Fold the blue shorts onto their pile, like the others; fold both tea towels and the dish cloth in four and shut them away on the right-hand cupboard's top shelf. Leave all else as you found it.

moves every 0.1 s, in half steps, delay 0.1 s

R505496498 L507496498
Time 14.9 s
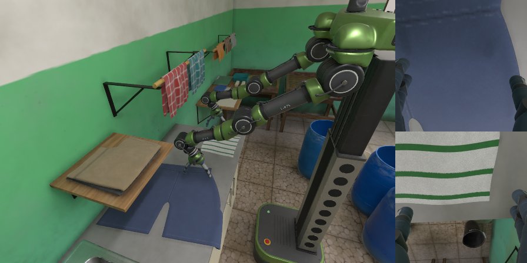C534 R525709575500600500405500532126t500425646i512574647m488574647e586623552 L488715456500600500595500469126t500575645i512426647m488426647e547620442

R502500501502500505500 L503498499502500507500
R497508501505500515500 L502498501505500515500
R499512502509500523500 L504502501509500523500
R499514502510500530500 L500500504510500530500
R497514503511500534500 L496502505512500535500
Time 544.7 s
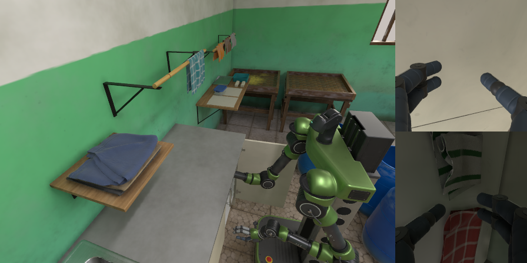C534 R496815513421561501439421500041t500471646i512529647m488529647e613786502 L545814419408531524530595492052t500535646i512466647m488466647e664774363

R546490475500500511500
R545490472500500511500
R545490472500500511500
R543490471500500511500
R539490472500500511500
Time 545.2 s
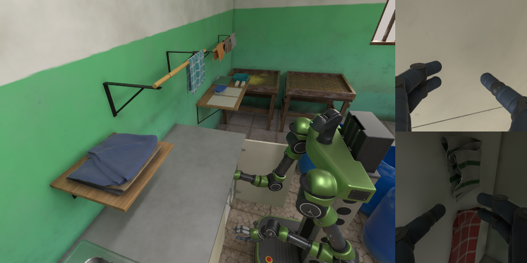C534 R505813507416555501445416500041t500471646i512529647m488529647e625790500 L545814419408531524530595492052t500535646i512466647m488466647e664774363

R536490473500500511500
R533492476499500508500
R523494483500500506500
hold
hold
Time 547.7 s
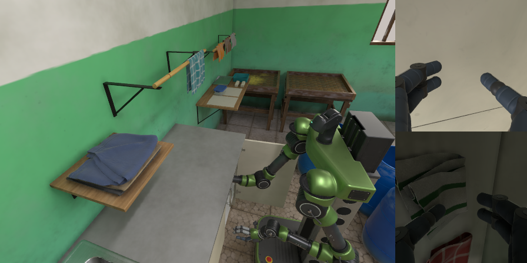C534 R481815500419559501441419501041t500471646i512529647m488529647e599780498 L545814419408531524530595492052t500535646i512466647m488466647e664774363

R497518501499500491500
R500514500500500494500
R499512502500500496500
R499510504
R500510504
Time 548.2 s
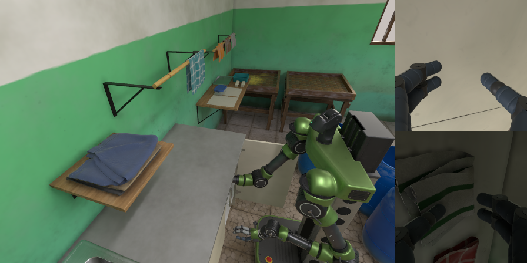C534 R478819500424565501435424501041t500471646i512529647m488529647e595777499 L545814419408531524530595492052t500535646i512466647m488466647e664774363

R501506503
hold
hold
hold
R502500501
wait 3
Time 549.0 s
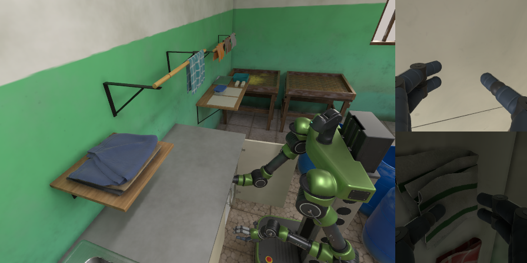C534 R478821501424565501435424501041t500471646i512529647m488529647e595777499 L545814419408531524530595492052t500535646i512466647m488466647e664774363

Rt500499500
R503498499
R503490499
R503482499500500504500
R504472500501500509500
R511468500499500513500
R527472502499500515500
R544480502499500515500
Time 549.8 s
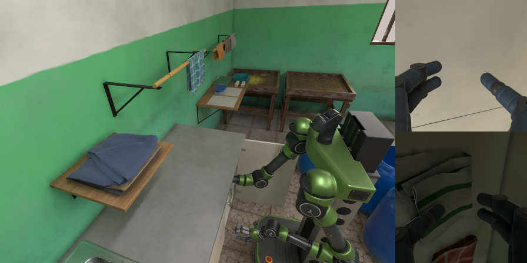C534 R479817501422562501438422501042t500470646i512529647m488529647e597778499 L545814419408531524530595492052t500535646i512466647m488466647e664774363

R557486502501500513500
R564488501501500513500
R566490501500500511500
R570492501500500511500
R570492501499500508500
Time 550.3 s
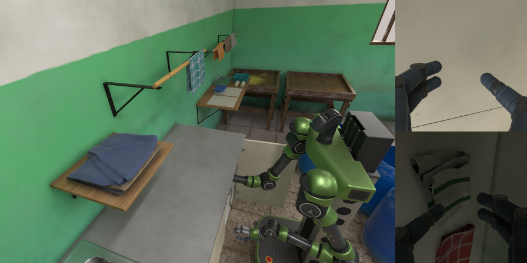C534 R491813501416554501446416500042t500470646i512529647m488529647e612786499 L545814419408531524530595492052t500535646i512466647m488466647e664774363

R572494502499500508500
R570494501500500506500
R568496502502500507500
R564496501502500507500
R558498500500500506500
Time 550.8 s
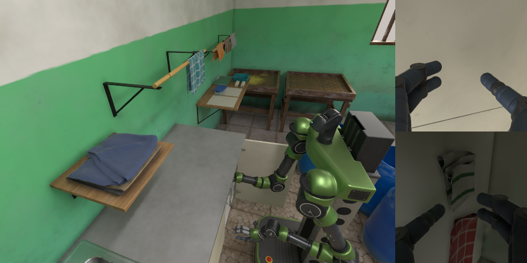C534 R506812501413550501450413501042t500470646i512529647m488529647e629790498 L545814419408531524530595492052t500535646i512466647m488466647e664774363

R540498500
hold
hold
hold
hold
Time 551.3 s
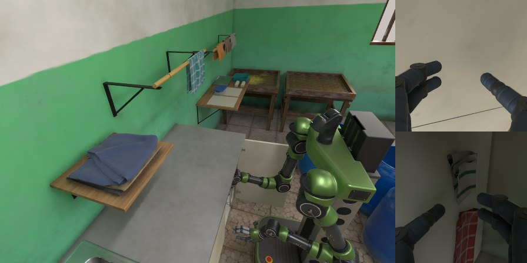C534 R513812501412547501453412501042t500470646i512529647m488529647e637792498 L545814419408531524530595492052t500535646i512466647m488466647e664774363

R523500502501502503500t500499500i500501500m500501500
R548502503500504504500t500498500i500502500m500502500
R571502504500506506500
R582502503500508506500t500497500i500503500m500503500
R590502504500508506500t500498500
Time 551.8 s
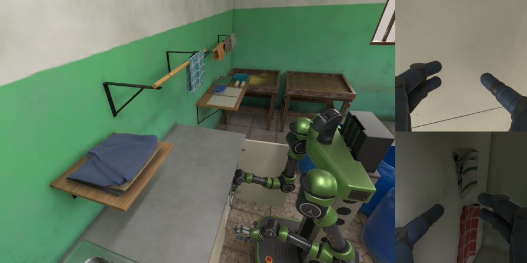C534 R522812502411545503455411502045t500468646i512530647m488530647e645792498 L545814419408531524530595492052t500535646i512466647m488466647e664774363

R595504504502508507500t500497500i500503500m500503500
R598504507502508507500t500498500
R602504509501510509500t500497500i500503500m500503500
R603504511501512509500t500498500
R603506511501512509500t500498500i500503500m500503500
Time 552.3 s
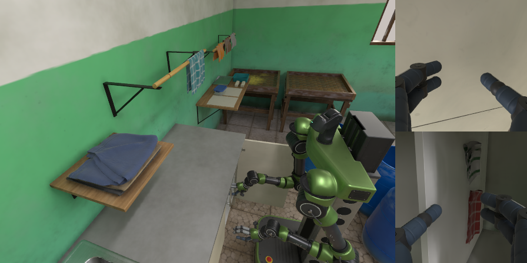C534 R543813503409540509460408504052t500465646i512534647m488534647e668789498 L545814419408531524530595492052t500535646i512466647m488466647e664774363

R600504512501512509500i500502500 L500500500
R598506514501512509500t500498500i500502500m500502500
R593504514501510509500
R587504514502510507500t500498500i500502500m500502500
R579504511502508507500
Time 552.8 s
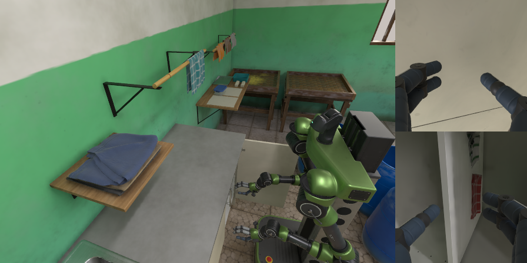C534 R564814506408534518466406507056t500463646i512536647m488536647e693779498 L545814419408531524530595492052t500535646i512466647m488466647e664774363

R569504511502508507500
R547502507
hold
hold
hold
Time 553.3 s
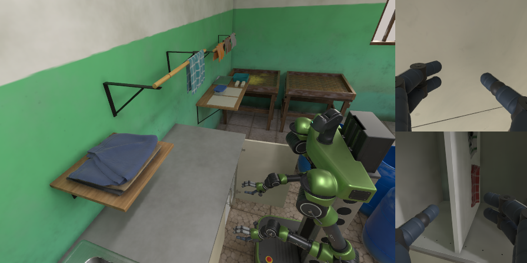C534 R575814508407531522470405507058t500462646i512537647m488537647e707770500 L545814419408531524530595492052t500535646i512466647m488466647e664774363

hold
hold
hold
R498502499
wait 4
R499498502 L500496500
R499492502e500492500 L500490500e500492500
R500482500e499482502 L500482500e500482500
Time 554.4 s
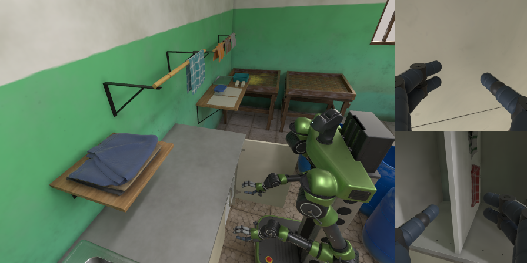C534 R575814508407531522470405507058t500462646i512537647m488537647e707770500 L545814419408531524530595492052t500535646i512466647m488466647e664774363

R500474500e499472502 L500476500e500472500
R500466500e499466502 L500468500e500466500
R500460500e500458500 L500460500e500460500
R500452500e499454502 L500452500e500454500
R500446500e500450500 L500446500e500450500
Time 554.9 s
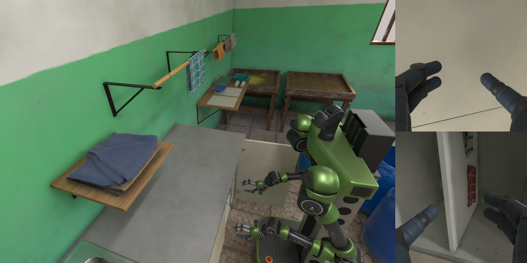C534 R575808508407531522470405507058t500462646i512537647m488537647e707764500 L545808419408531524530595492052t500535646i512466647m488466647e664768363

R500438500e500448500 L500438500e500450500
R500440500e500448500 L500440500e500450500
R500446500e500450500 L499446502e500450500
R500452500e499450502 L499450502e500450500
R499452502e499450502 L497452501e500450500
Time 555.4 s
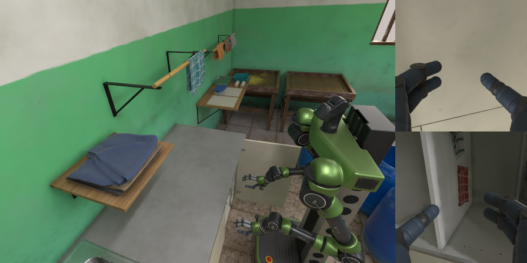C534 R575796508407531522470405507058t500462646i512537647m488537647e707753500 L545796419408531524530595492052t500535646i512466647m488466647e664757363

R499450502e500450500 L498450499e500448500
R500448500e500450500 L500450500e500448500
R500448500e499450502 L500448500e500448500
R500450500e499450502 L500450500e500448500
R500448500e499450502 L500448500e500448500
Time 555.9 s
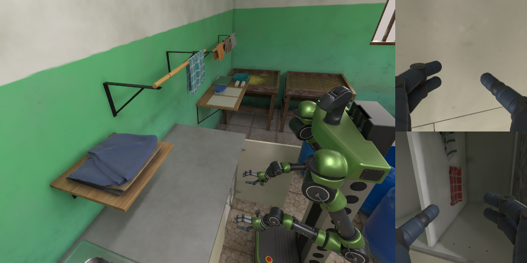C534 R575785508407531522470405507058t500462646i512537647m488537647e707742500 L545785420408531524530595492052t500535646i512466647m488466647e664746363

R500450500e499450502 L500448500e500450500
R500450500e499452502 L500450500e500450500
R500452500e498452499 L500452500e500450500
R499452502e498452499 L500452500e500450500
R499452502e498452499 L498452499e500450500
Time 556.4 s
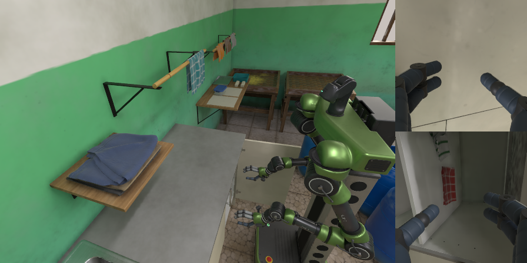C534 R575774508407531522470405507058t500462646i512537647m488537647e707731500 L545773420408531524530595492052t500535646i512466647m488466647e664735363

R498452499e499452502 L498450499e500450500
R498450499e499450502 L498450499e500450500
R500450500e499450502 L500450500e500448500
R500450500e500450500 L500452500e500448500
R500448500e500450500 L500448500e500450500
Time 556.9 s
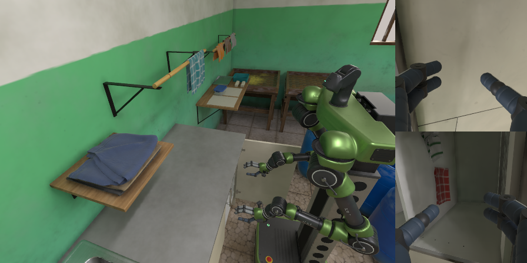C534 R575763508407531522470405507058t500462646i512537647m488537647e707720500 L545763419408531524530595492052t500535646i512466647m488466647e664725363

R500448500e499450502 L500448500e500450500
R500450500e499450502 L500450500e500450500
R500452500e499450502 L500452500e500450500
R500452500e500450500 L500452500e500450500
R499450502e500450500 L500450500e500450500
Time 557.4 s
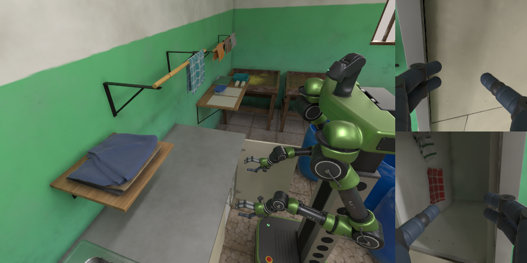C534 R575752508407531522470405507058t500462646i512537647m488537647e707709500 L545752419408531524530595492052t500535646i512466647m488466647e664714363

R499450502e500450500 L500450500e500450500
R500450500e499450502 L499450502e500450500
R500450500e499450502 L499450502e500450500
R500450500e499450502 L498450499e500450500
R500450500e500450500 L498450499e500450500
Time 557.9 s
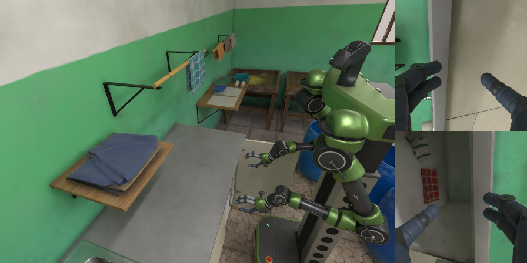C534 R575741508407531522470405507058t500462646i512537647m488537647e707698500 L545741420408531524530595492052t500535646i512466647m488466647e664703363

R500450500e499450502 L500450500e500450500
R500450500e499450502 L500450500e500450500
R497450501e497452501 L500450500e500450500
R497452501e498452499 L500452500e500450500
R500452500e498450499 L500452500e500450500
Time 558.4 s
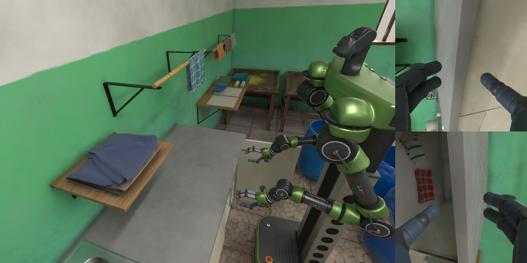C534 R575730508407531522470405507058t500462646i512537647m488537647e707687500 L545730419408531524530595492052t500535646i512466647m488466647e664692363

R500450500e499450502 L500450500e500450500
R500450500e499450502 L500450500e500450500
R500454500e499450502 L500454500e500450500
R500460500e497450501 L498460499e499450502
R500468500e497458501 L498468499e499456502
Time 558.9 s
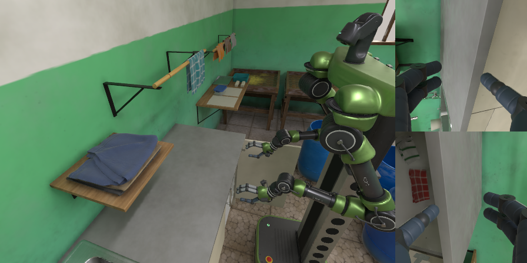C534 R575720508407531522470405507058t500462646i512537647m488537647e707676500 L545720419408531524530595492052t500535646i512466647m488466647e664681363

R499476502e498470499 L499476502e500470500
R499484502e498484499 L500486500e498482499
hold
hold
L500498500
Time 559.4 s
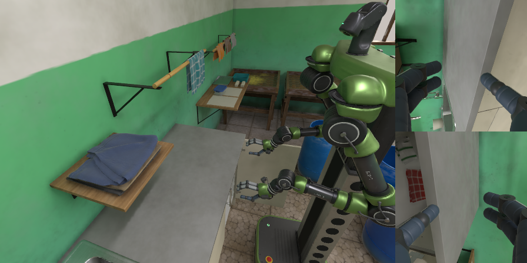C534 R575715508407531522470405507058t500462646i512537647m488537647e707670500 L545714419408531524530595492052t500535646i512466647m488466647e664674363

hold
hold
hold
R498494499 L500494500
R498484499e498484506 L500484500e500484500
R498468499e498468506 L499468502e500468500
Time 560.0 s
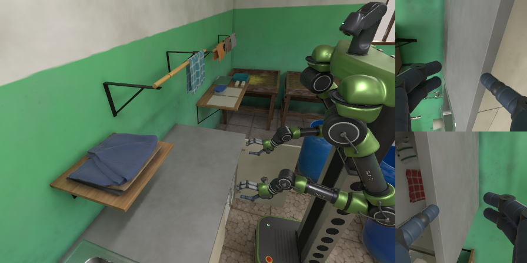C534 R575714508407531522470405507058t500462646i512537647m488537647e707670499 L545714419408531524530595492052t500535646i512466647m488466647e664674363

R500452500e500452504 L499452502e500454500
R500440500e501448503 L498440499e500450500
R500438500e502448501 L498436499e500448500
R500442500e500448500 L500442500e500448500
R500448500e500448500 L500448500e500448500
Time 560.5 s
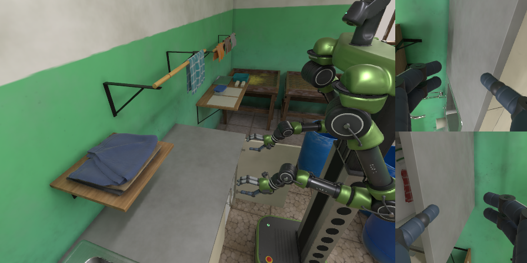C534 R575704508407531522470405507059t500462646i512537647m488537647e707661500 L545704419408531524530595492052t500535646i512466647m488466647e664665363

R500450500e500448500 L500450500e500448500
R500450500e499448502 L500450500e500448500
R500448500e499450502 L500448500e500448500
R500448500e499450502 L500448500e500450500
R499452502e500452500 L498450499e500450500
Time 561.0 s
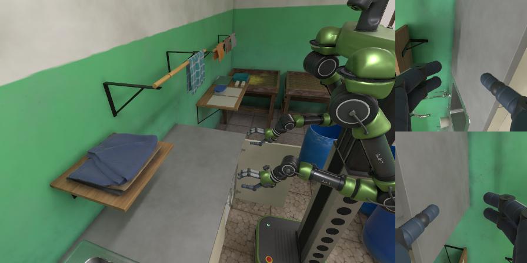C534 R575693508407531522470405507059t500462646i512537647m488537647e707650500 L545692419408531524530595492052t500535646i512466647m488466647e664654363

R499452502e498450499 L498452499e499450502
R499456502e498450499 L497456501e499450502
R498466499e497456501 L499468502e498454499
L500482500
L500494500
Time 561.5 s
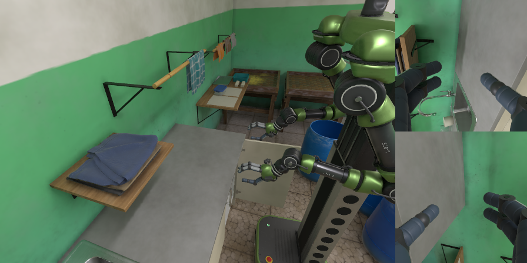C534 R575683508407531522470405507059t500462646i512537647m488537647e707639500 L545682420408531524530595492052t500535646i512466647m488466647e664643363

hold
hold
hold
hold
B501501496
B502504487
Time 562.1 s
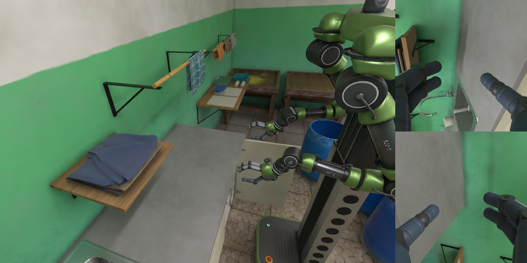C534 R575682508407531522470405507059t500462646i512537647m488537647e707638500 L545682420408531524530595492052t500535646i512466647m488466647e664642363

B504508473
B507512460
B509515449
B511518439
B512520432
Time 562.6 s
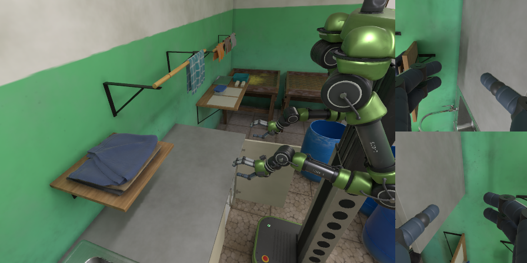C534 R581682513411531534471405511059t500462646i512537647m488537647e709638489 L539681430412531537528595488052t500535646i512466647m488466647e651642358

B513521427
B514522425
B514522425
B513521427
R499500502 B512519433
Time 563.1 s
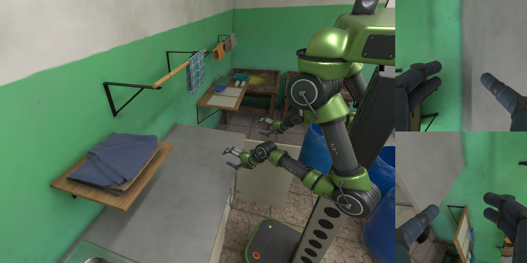C534 R591682520422531555475405518059t500462646i512537647m488537647e710638463 L530682450424531557525595481052t500535646i512466647m488466647e619642352

B510517441
B508514451
B506511462
B505507475
B502503488
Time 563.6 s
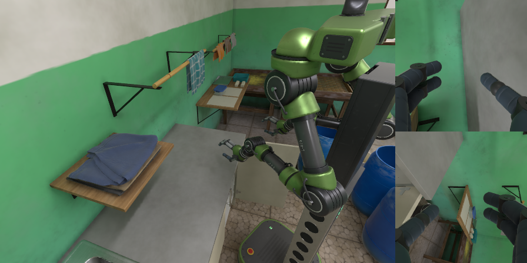C534 R602682525436531570479405523059t500462646i512537647m488537647e706638444 L527682469438531572520595476052t500535646i512466647m488466647e594642354

hold
hold
hold
hold
hold
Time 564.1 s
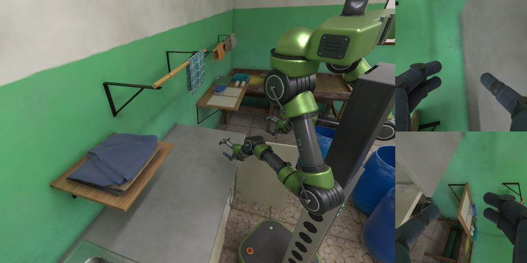C534 R603682525437531571480405523059t500462646i512537647m488537647e706638442 L528681470439531573520595476052t500535646i512466647m488466647e592642355

hold
hold
hold
hold
R491494514496510509500 L499492519496510511500t500501500i500499500
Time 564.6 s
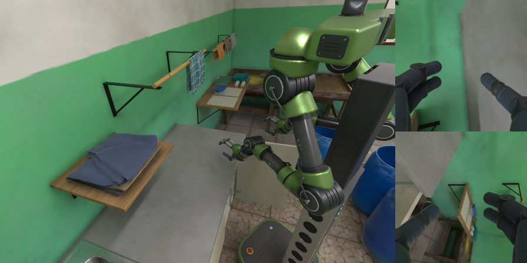C534 R603682525437531571480405523059t500462646i512537647m488537647e705638442 L527682470439531573520595476052t500535646i512466647m488466647e592642355

R479490526490518520500 L497484537492522521500
R469486537487524527500 L495478552489530528500
R467486541487526529500 L494476555489530530500
R468484539487526529500 L497476554488530532500
R471484538485526528500 L497476552488530532500m500499500
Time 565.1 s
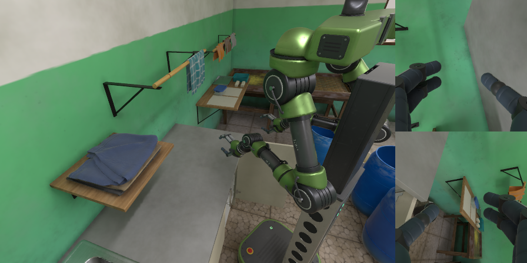C534 R598679531443527578499405532059t500462646i512537647m488537647e701642444 L527678479447526581499595468053t500535645i512466647m488466647e589645359

R471484538484526530500 L501476549487530534500
R471484538484526530500 L501476549487530534500
R471484536484524530500 L501476548487528534500
R471484536482524530500 L501478548485528533500
R471484536482524530500 L501478548485526533500
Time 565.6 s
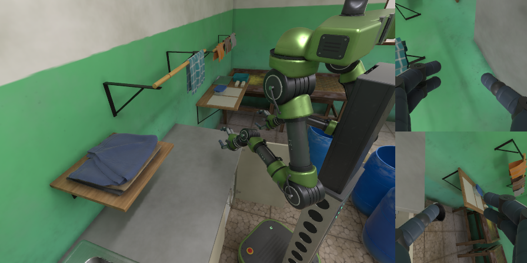C534 R592676540453525585527412540059t500462646i512537647m488537647e693647448 L527673490460523589468587463053t500535645i512466647m488466647e585650365

R471484536482524530500 L502478546483526534500t500501500i500499500m500499500
R471484536480522531500 L501478543483524534500
R472484534480522531500 L501478543483524534500
R472482534480522531500 L501480541483524534500
R470482534480522531500 L501480541482524536500
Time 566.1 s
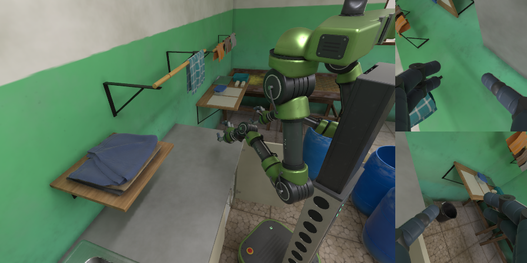C534 R586673548463528589553428545059t500462646i512537647m488537647e684652453 L527668500471526592440570462054t500536645i512465647m488465647e580653373

R468480533479520533500 L500480539482522536500
R468482533479520533500 L498478538480520535500
R469480531477520532500 L499478536480520535500
R469480531477518532500 L497476535480520535500
R467478530477518532500 L497478535480518535500
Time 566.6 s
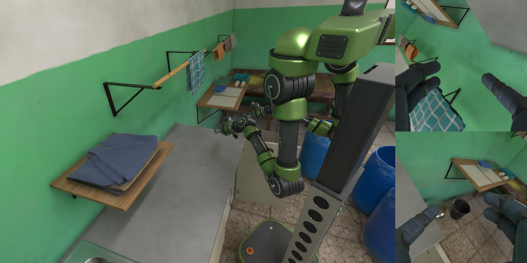C534 R579669555470534589575451545059t500462646i512537647m488537647e675656459 L527664509479533592418545465054t500536645i512465647m488465647e577656382

R468478528477518532500 L496476533478516536500
R466476528475516531500 L494476532478516536500
R466474528475516533500 L493474529478516536500t500501500i500499500m500499500
R464472527475514533500 L491472529478514536500
R462470526475514533500 L492470527478512536500
